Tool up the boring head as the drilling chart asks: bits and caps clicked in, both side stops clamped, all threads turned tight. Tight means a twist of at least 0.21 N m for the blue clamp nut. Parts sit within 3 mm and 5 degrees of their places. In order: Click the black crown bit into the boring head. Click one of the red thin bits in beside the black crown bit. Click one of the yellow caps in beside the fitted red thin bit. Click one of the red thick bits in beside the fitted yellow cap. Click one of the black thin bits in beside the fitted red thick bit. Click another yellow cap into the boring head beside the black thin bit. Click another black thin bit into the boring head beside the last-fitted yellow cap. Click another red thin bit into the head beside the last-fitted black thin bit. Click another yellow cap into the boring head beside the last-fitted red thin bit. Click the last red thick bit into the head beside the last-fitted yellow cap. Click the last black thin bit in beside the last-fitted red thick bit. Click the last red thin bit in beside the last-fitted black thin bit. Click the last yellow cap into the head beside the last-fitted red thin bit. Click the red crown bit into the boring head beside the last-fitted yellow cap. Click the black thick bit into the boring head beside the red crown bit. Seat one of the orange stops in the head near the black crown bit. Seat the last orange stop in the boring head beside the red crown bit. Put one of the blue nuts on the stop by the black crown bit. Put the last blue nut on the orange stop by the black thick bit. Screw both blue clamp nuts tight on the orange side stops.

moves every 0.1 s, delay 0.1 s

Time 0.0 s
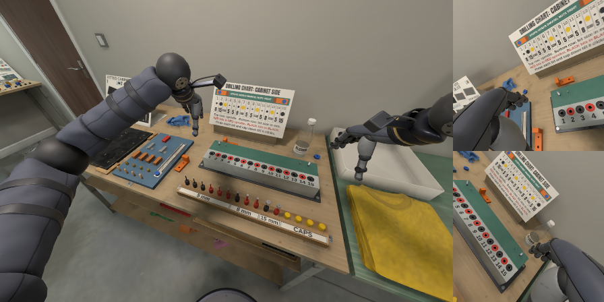C541 R581577327500600500499500600096t515488623i521606624m504606625r487607622l472604602e629520238 L473574370500600500501500400096t515512623i521394624m504394625r487393622l472396602e409561310

hold
B499500494
B496500481
R501500499 B492500462
L503499498 B490500447
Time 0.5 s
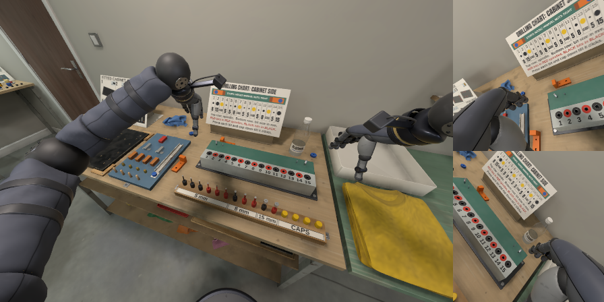C541 R581577327500600500499500600096t515488623i521606624m504606625r487607622l472604602e629520239 L473575369500600500501500400096t515512623i521394624m504394625r487393622l472396602e408561309

R503499497 B488501438
L502499499 B488501438
B489501446
B492500460
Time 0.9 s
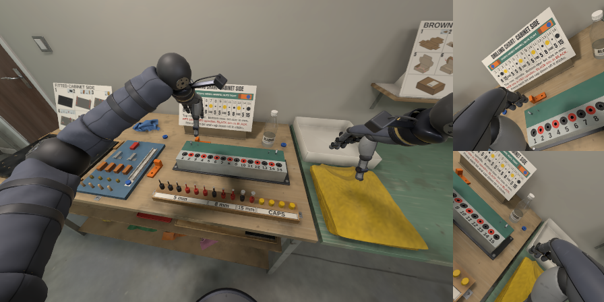C541 R581577327500600500499500600096t515488623i521606624m504606625r487607622l472604602e628521241 L473574370500600500501500400096t515512623i521394624m504394625r487393622l472396602e407561309

B495500477
R498500501
R498501502 L497501501
hold
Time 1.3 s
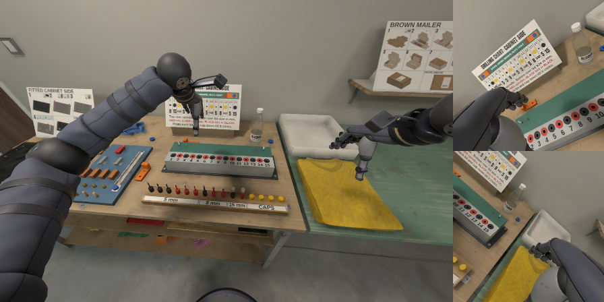C541 R581577327500600500499500600096t515488623i521606624m504606625r487607622l472604602e629521237 L473574370500600500501500400096t515512623i521394624m504394625r487393622l472396602e409561310

hold
R500499499
hold
hold
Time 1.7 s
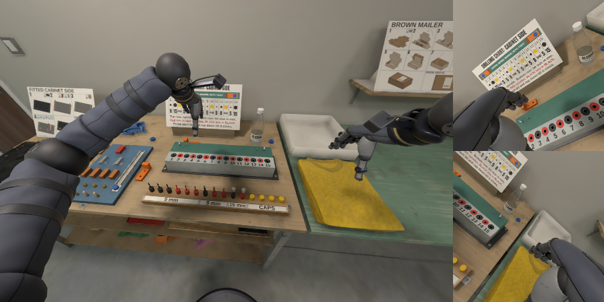C541 R581577327500600500499500600096t515488623i521606624m504606625r487607622l472604602e629520238 L473574370500600500501500400096t515512623i521394624m504394625r487393622l472396602e409561310

hold
R509492507500497500500 L507510492500503500500t500492501i500508501m500508500r500508500l500506503
R521484514500494500500 L517520483500507500500t500489501i500512501m500512500r500512500l500509505
R530477520500492500500 L525530476500510500500t500488501i500513501m500512500r500512500
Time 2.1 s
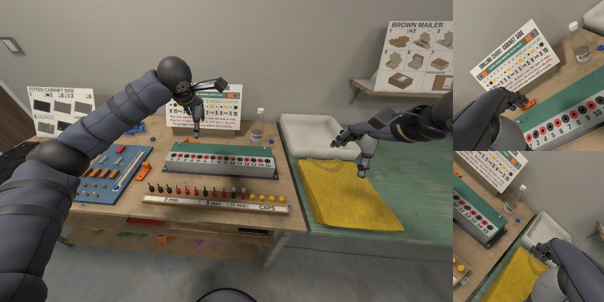C541 R585573330500600500495500600096t515488623i521606624m504606625r487607622l472604602e630522237 L476579366500600500496500400088t515505624i521402626m504401625r488401622l472401605e409564310

R534475523500490500500 L530535472500513500500t500488500i500511500m500512500r500512500l501506503
R530478520500491500500 L531538470500514500500t500488500i500511500m500512500r500512500l501509503
R521483515500493500500 L531538469500513500500t500488500i500511500m500512500r500512500l500510502
R511490508 L531538469500513500500t500488500i500511500m500512500r500512500l500510501
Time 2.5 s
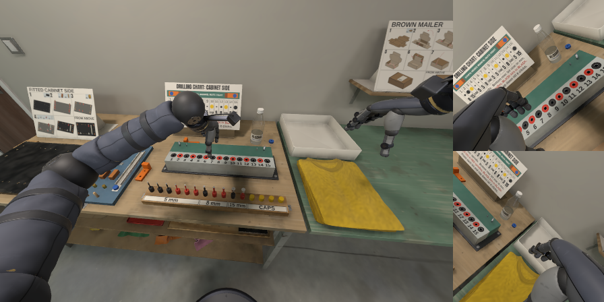C541 R596565337500600500483500599096t515488623i521606624m504606625r487607622l472604602e631524239 L487592355500600500480500402062t515492624i521415626m504414625r488414622l473410609e409571309

L531538469499513500500t500489500i500512500m500512500r500512500l500512500e506521498
L530538469499513499500t500490500i500512500m500512500r500512500l500512500e509519498
L528536471500512499500t500491500i500506500m500505500r500505500l500511500
L521533479500509500500t500498500i500504500m500504500r500504500l500505500
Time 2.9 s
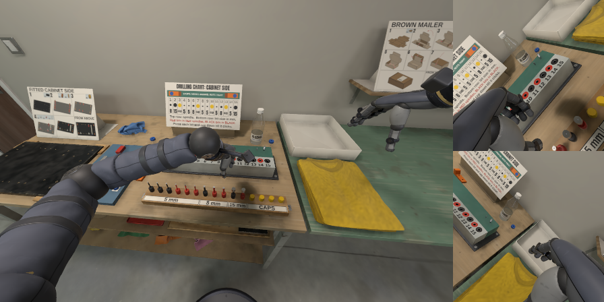C541 R598563339500600500482500598096t515488623i521606624m504606625r487607622l472604602e631524241 L501608342500600500462500408035t515479625i521430626m504429625r488429622l472425609e413580308

L512527488500506500500t500497500l500502500
L504515496t500497499i500504499m500503499
L500505499t500498500i500500499m500501500
Li500499500
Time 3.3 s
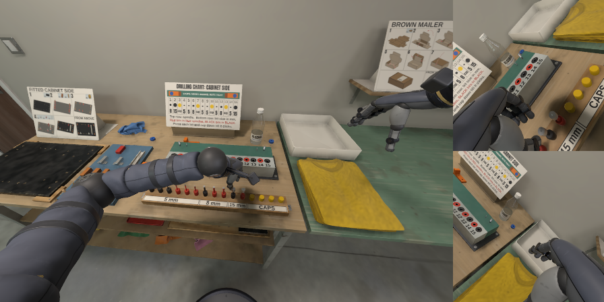C541 R598563339500600500482500598096t515488623i521606624m504606625r487607622l472604602e631524241 L505618338500600500455500411027t515475624i521433625m504432625r488431622l472429609e415586307

hold
L500502500
L500514499
L500526499
L500532499
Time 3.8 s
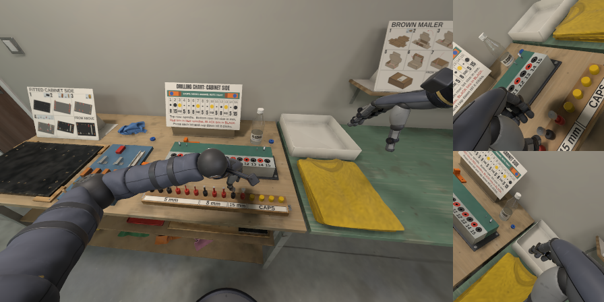C541 R598563339500600500482500598096t515488623i521606624m504606625r487607622l472604602e631524241 L505620338500600500455500411028t515475625i521431625m504432625r488431622l472429609e415588306

L500533498
L500528499
L499521500
L500511500e499502498
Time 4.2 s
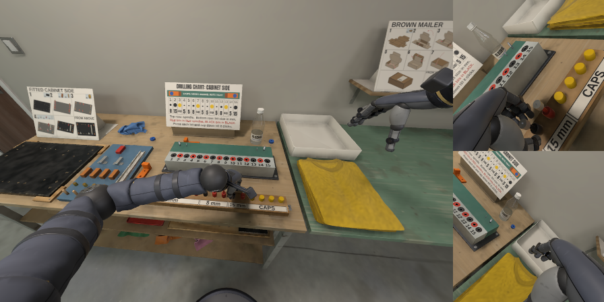C541 R598563339500600500482500598096t515488623i521606624m504606625r487607622l472604602e631524241 L506633337500600500455500411028t515475625i521431625m504432625r488431622l472429609e414595303

L500504499
hold
hold
Lt500495500i500505500m500505500r500505500l500505500
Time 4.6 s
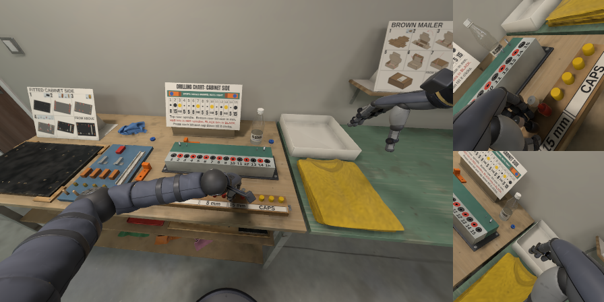C541 R598564339500600500482500598096t515488623i521606624m504606625r487607622l472604602e631524241 L506636337500600500455500411028t515475625i521431625m504432625r488431622l472429609e414595302

hold
L500500500t500495500i500506500m500505500r500505500l500505500
Lt500495500i500506500m500505500r500505500l500505500
Lt500496500i500506500m500505500r500505500l500505500
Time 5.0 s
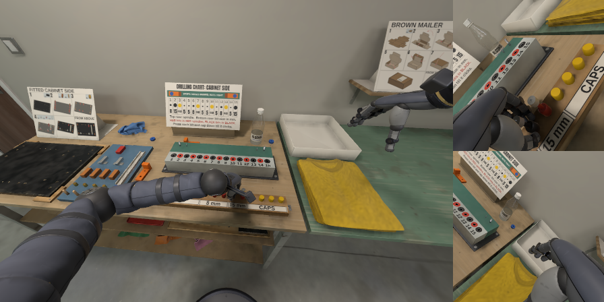C541 R598564339500600500482500598096t515488623i521606624m504606625r487607622l472604602e631524241 L506636337500600500455500411018t515470625i521437626m504437625r488436622l472434609e414595302

Lt499500500i500506500m500505500r500505500l500505500
Li500501500m500505500r500505500l500505500
Li500500499m500505500r500505500l500505500
Lm500506500r500505500l500505500
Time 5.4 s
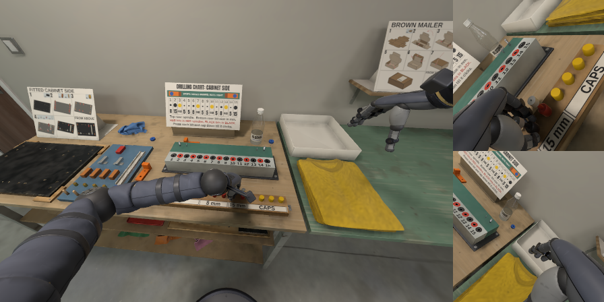C541 R598564339500600500482500598096t515488623i521606624m504606625r487607622l472604602e631524241 L506636337500600500455500411014t515471625i521440626m504443626r488443622l472441609e414595302

Lt501492498i500507498m500501499r500505500l501505500
Lt502483495i499511497m500502497
Lt502481494i499511497m500503497
L500492500l500501500
